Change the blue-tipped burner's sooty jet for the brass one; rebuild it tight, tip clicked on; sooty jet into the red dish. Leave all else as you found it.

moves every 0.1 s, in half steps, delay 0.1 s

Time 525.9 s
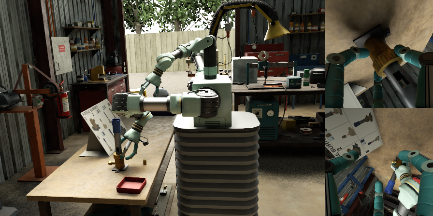C513 R464584690446584491550523417081t500451647i542524647m458524647e546520743 L435648622452582469513472405055t500540647i525485645m469479646e449570577

L485498512500410500500i502499501m501506500
L490498508500432500500t500490498i497502500m504509499e513530544
L496498502501462498500t500486496i491506497m509513496e507522523
Li490506497m511513496
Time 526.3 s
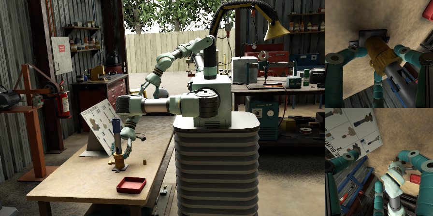C513 R464584690446584491550523417081t500451647i542524647m458524647e546520743 L434648624472582449557471423057t500540647i527484646m468480647e451575588

L502496497t500488498i495503499m509511497
Lt500491499i502498501m505510498
Lt500494499i507496502m503508499
Lt500495499i507496502m502507499
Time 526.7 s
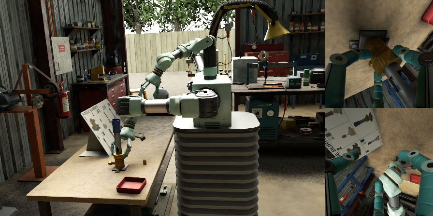C513 R464584690446584491550523417081t500451647i542524647m458524647e546520743 L434648624474582449558471424052t500538647i521487644m467479647e451576588

Lt500496499i506497501m502506499
L499496497i504498501m502505499
hold
Lt500493499i499500500m505507499
Lt500490498i495503499m508510498
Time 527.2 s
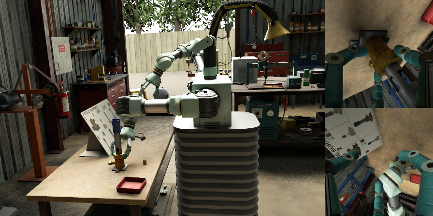C513 R464584690446584491550523417081t500451647i542524647m458524647e546520743 L434648624474582449558471424058t500539647i529484646m467479647e451576588

Li494503498m508510497
Lt500492498i497502499m506509498
L499496497499502502500t500495499i501500500m504506499
L502496497499508502500t500499500i502499501m501501500
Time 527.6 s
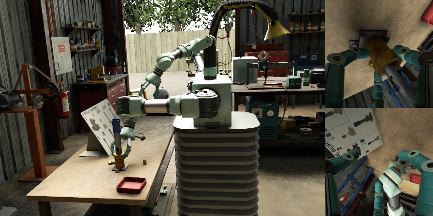C513 R464584690446584491550523417081t500451647i542524647m458524647e546520743 L434648624474582449558471424054t500539647i524486644m468479647e451576588

L504496493500524500500t500501500i503498501m499499500
L509498489500556500500t500502500i504498501m497499500
L515498484500586500500t500503500i505497500m496499500
L517498480500604500500t500504500i507496500m495498500
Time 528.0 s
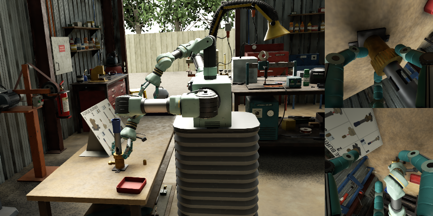C513 R464584690446584491550523417081t500451647i542524647m458524647e546520743 L434648623464582456541471414060t500542647i527484646m466478647e450574586

L515498476500610500500t500505500i509494501m496499500
L512498474500610500500t500502500i508495501
L510498473500610500500t500500499
L504496474500610500500e497476370
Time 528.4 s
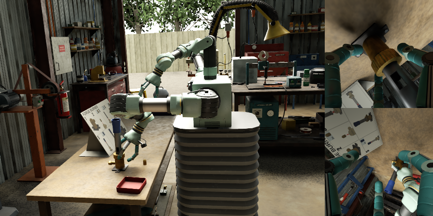C513 R464584690446584491550523417081t500451647i542524647m458524647e546520743 L435648621444582488478471407072t500546647i536479646m462477647e448570571

L500496474500610500500t500499500m500501500e508468365
L496496473501610498500
L495500475501610498500i501500500e530506341
L491498477501606498500e538522348
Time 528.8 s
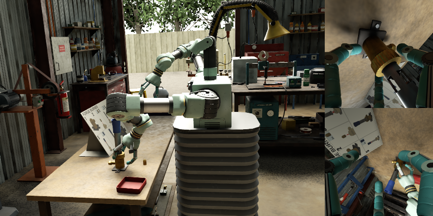C513 R464584690446584491550523417081t500451647i542524647m458524647e546521743 L435648617449582526424471442072t500545647i538478646m462478647e448565547

L486498481500600500500e535514385
L487498487503578499500e525494435
L489496495503556499500
L492494497503542499500
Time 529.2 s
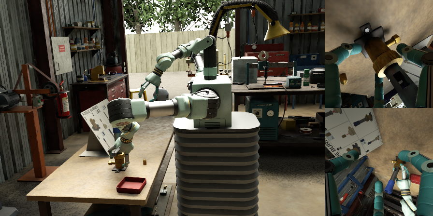C513 R464584690446584491550523417081t500451647i542524647m458524647e546521743 L434649615471582549404472492073t500545647i538478646m462478647e454567526

L494496498500536500500
L495498497500534500500
L495498497500534500500
L493496496500532500500e494454539
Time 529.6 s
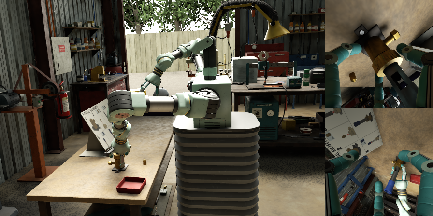C513 R464584690446584491550523417081t500451647i542524647m458524647e546521743 L433648615484582554405472514073t500545647i538478646m462478647e455559527

L492496497502528501500e496476526
L496498500502526501500e499514494
L499498502500526500500
L499498497500526500500
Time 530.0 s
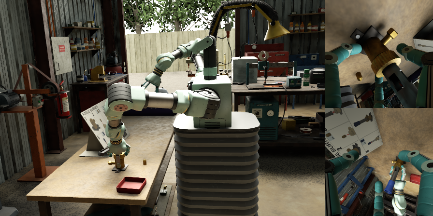C513 R464584690446584491550523417081t500451647i542524647m458524647e546521743 L431648615493582557409471530073t500545647i538478646m461477647e454554531

L499498497500526500500e501564472
L499496497500526500500
L498496499500526500500
L496496500500530500500e498550496
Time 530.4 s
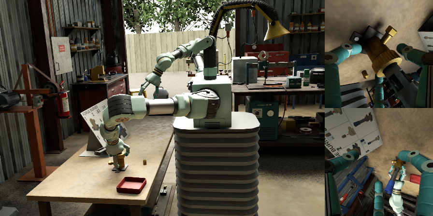C513 R464584690446584491550523417081t500451647i542524647m458524647e546521743 L431648615502582557415472545073t500545647i538478646m461478647e454563526

L493498500500546500500e493566507
Re496502500 L489500502500564500500e488578526
L485498505502580501500e481574556
L485498509503590499500e472562592
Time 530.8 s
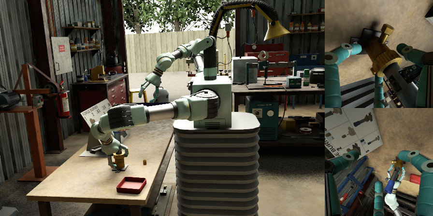C513 R464584690446584491550523417081t500451647i542524647m458524647e546521743 L429648615519583553432472568073t500545647i538478646m461478647e454573527

L488496511501588498500e472536610
L496496510501562498500
hold
hold
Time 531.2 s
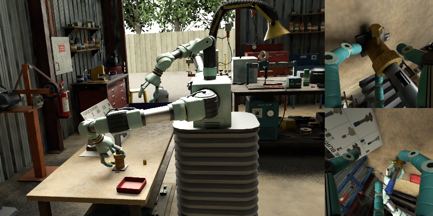C513 R464584690446584491550523417081t500451647i542524647m458524647e546521743 L427648617542582540470471591073t500545647i538478646m461478647e449581542

hold
R503496495
hold
Lt500499500i499500500m501501500
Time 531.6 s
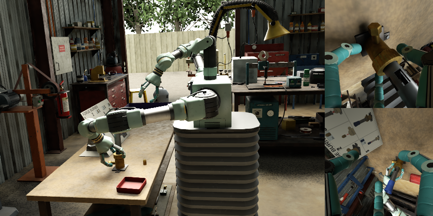C513 R464584690446584491550523417081t500451647i542524647m458524647e546521743 L428648616542582539471471591073t500545647i538478646m462478647e449581544

Lt500495500i496502500m505503500
hold
L504498498500498500500t500494500i496502500m501500500
L502498497500494500500t500499499i499501500m502501499
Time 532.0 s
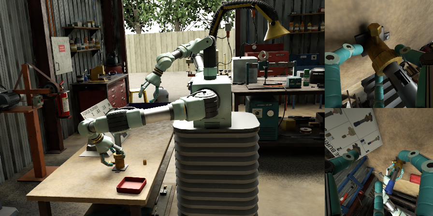C513 R464584690446584491550523417081t500451647i542524647m458524647e546521743 L428648616542582539471471591066t500541647i535480646m464479647e449581544

L503498495500486500500t500484495i480511494m521513493
L506498494500476500500t500470488i465520482m538523481
L508498491499458502500t500462483i459524473m545528472
L511500486499436502500t500468486i478513486m536527478
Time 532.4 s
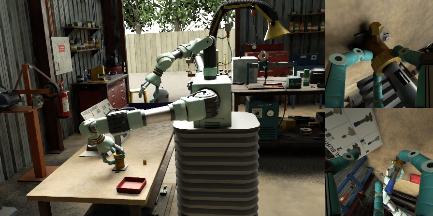C513 R464584690446584491550523417081t500451647i542524647m458524647e546521743 L428648617538582543462472588045t500537646i515492639m471477645e450581541

L518498487502422501500t500476491i492504497m521527487
L521494490502418501500t500483495i500497502m508525494
L521494492502420501500t500490498i508492505m497523499
L521494497502426501500t500496499i514487506m492516501
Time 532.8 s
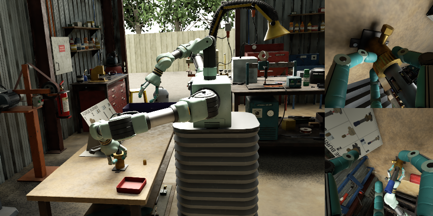C513 R464584690446584491550523417081t500451647i542524647m458524647e546521743 L430649615515582555427472562039t500536645i512494640m478476644e455581526

L521494501502428501500t500498500i515491505m492511501e518502464
L520494506501430498500t500499500i513494503m493508501e515522476
L518494509501428498500t500499500i508497501m494506500
L517496511500426500500t500497499m496506500
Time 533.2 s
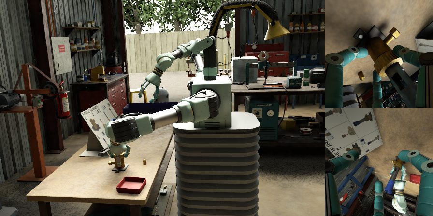C513 R464584690446584491550523417081t500451647i542524647m458524647e546521743 L432649614490582556407472525056t500538646i528483645m470478646e459581517

L516496512501420503500t500494499i498502500m502510499
L515496514501418503500t500488497i489507497m510515496
L510494514502430501500t500480494i479512492m520521491
L507494512502446501500t500479493i480511491m522522490
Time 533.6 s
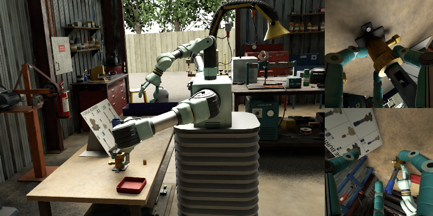C513 R464584690446584491550523417081t500451647i542524647m458524647e546521743 L435648615466582545406472480053t500538646i524486644m469478646e459587519

L504496509502458501500t500484495i493504497m514520493e481502545
L506496513499462502500t500490497i507496504m504519497e467456559
L506496513499462502500t500494499i514491506m499514499e454388587
L504496512497460501500t500496499i514492505m497510500e454340625
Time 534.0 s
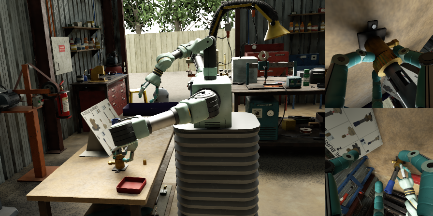C513 R464584690446584491550523417081t500451647i542524647m458524647e546521743 L436648617455582535415473455046t500539646i516490641m472478645e455588526

L501496510499456502500t500496499i511494503m496507500e466354628
L499494509496454502500m496506500e479412610
L498494511496448502500t500491498i500500499m499509499e488470597
L498494515497434501500t500486497i491505497m506514497e490496601
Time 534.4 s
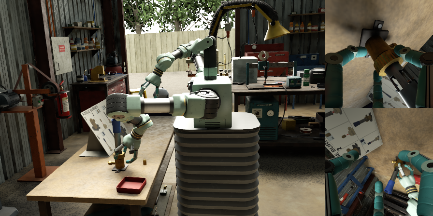C513 R464584690446584491550523417081t500451647i542524647m458524647e546521743 L437648618447582522429472435058t500540646i529483646m470479646e449565546

L496496517499420502500t500480494i483510493m515519493e494508613
L494496520499412502500t500479493i484509493m516521492e499512616
L494496520499408502500t500484495i493504497m511521494e505516608
L493496519499408502500t501490497i506497503m503518497
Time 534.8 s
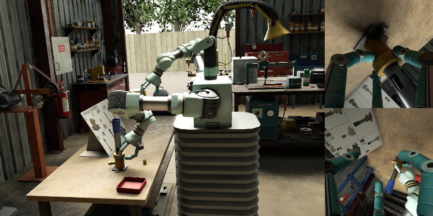C513 R464584690446584491550523417081t500451647i542524647m458524647e546521743 L436648620444582495467472410043t500537646i514492639m472477645e447565564

L490496520499408502500t501493499i512492506m499513500
L488496516497408501500t500495499i513492505m497510500
L484496514498408499500t500496499i511494503m497507500
L482496510498408499500i505497501m498507500
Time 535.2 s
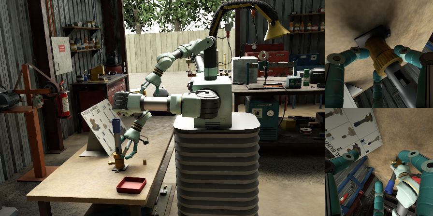C513 R464584690446584491550523417081t500451647i542524647m458524647e546521743 L436648623454582466520472406054t500540646i525485645m470479646e449569580

L484496506498420499500t500490498i498501499m501511499
L492496502498448499500t500483496i489507496m510515496
Lt500474492i479513490m522520490
Lt500472491i479512490m525522488
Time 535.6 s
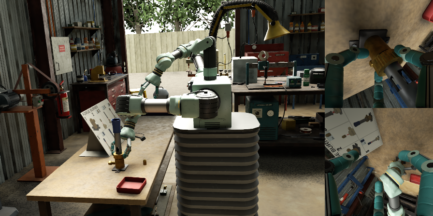C513 R464584690446584491550523417081t500451647i542524647m458524647e546521743 L433648624473582450557471423052t500540646i522487643m468480646e451574588

Lt500477493i490505496m520521491
Lt500484496i504498503m512518495
L501496498500502500500t500491498i503498502m507510498
L504496498500508500500t500498500i500500499m502502500
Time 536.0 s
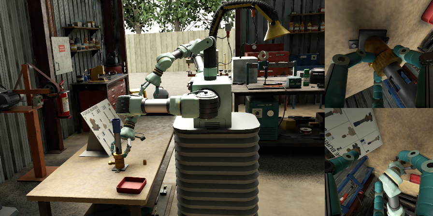C513 R464584690446584491550523417081t500451647i542524647m458524647e546521743 L433648624474582449558471424046t500539646i515491641m469479646e451575588

L506496494500524500500t500501500m500499500
L511496490500558500500t500502500i500500499m499499500e491492466
L515496484500588500500t500503500i502499500m498499500e484484443
L516496479500606500500t500505499i509495502m494498499
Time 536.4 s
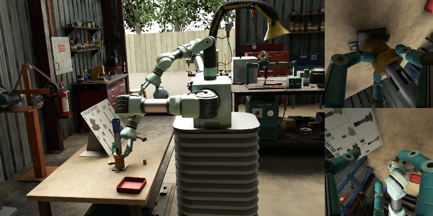C513 R464584690446584491550523417081t500451647i542524647m458524647e546521743 L434648624463582456540472413049t500542647i515491640m468478646e450574585

L513498475500610500500t500506500i518490505m493498500
L512498474498610499500t500504500i520489506m496500500
L508498472498610499500t500499500
L503498473500610500500t500497500i508495502m499501500e499476371
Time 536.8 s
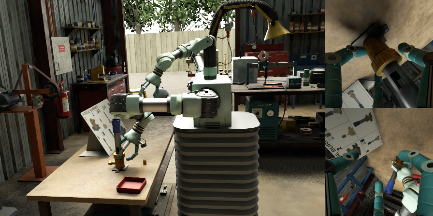C513 R464584690446584491550523417081t500451647i542524647m458524647e546520743 L435648621444582489476471407070t500548647i532481645m462477646e448570570

L500498474500610500500i504498501e508466365
L497496475500610500500
L495498475501608498500i501499500e531508340
L490498479501606498500e539528347
